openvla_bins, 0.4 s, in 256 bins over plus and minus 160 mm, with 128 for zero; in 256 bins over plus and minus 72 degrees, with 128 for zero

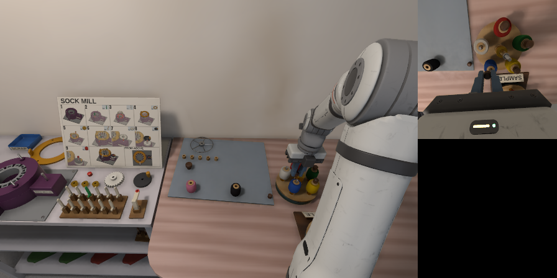R 318 121 738, 0 76 65, 100 2 -1, 16. Base. Camera 721, 0 -76 -65

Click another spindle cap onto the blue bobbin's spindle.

133 128 127 128 128 128 20 128 128 128
